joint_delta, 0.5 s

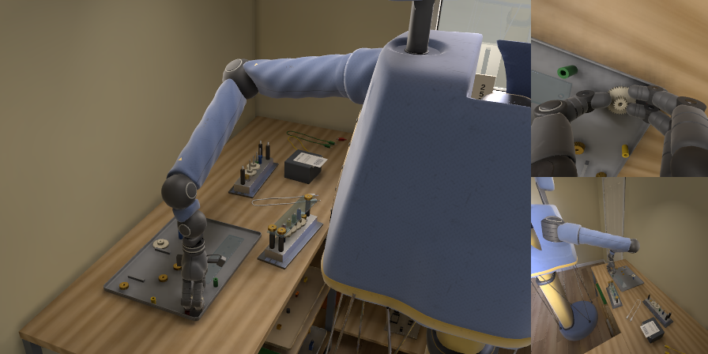R joints 77 22 -114 109 -67 -20 70, 566 -18 12, 0 0 -100, -28 96 0, 23, tips 0 -24 159, 15 22 160, -15 22 160. Torso joints 846. Base. Camera -69 1045 1127, 32 -80 -50, -93 -38 1

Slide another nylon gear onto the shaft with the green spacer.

R502499497500503501501490t500504500i500496500m500496500 B500500500
